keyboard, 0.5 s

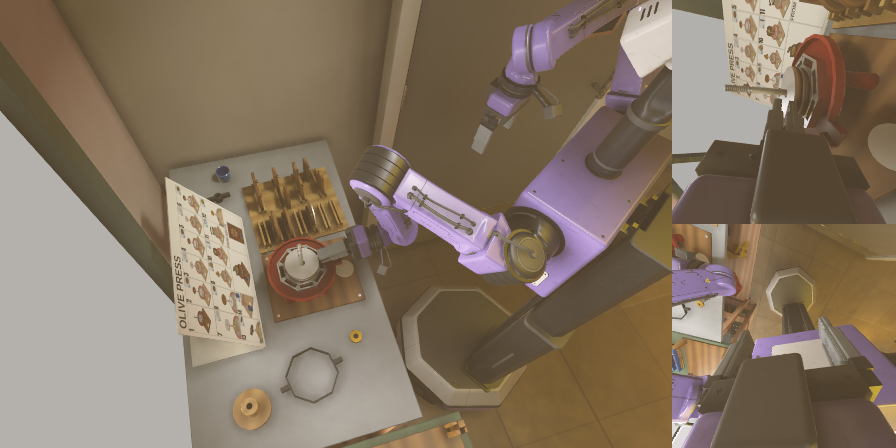R 351 653 626, 0 100 0, 70 0 71, 94. L -15 956 483, -94 21 -26, 21 98 5, 8. Base. Camera 1085, 2 86 52, 100 -2 0

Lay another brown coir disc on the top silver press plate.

L> d9 r22 w2
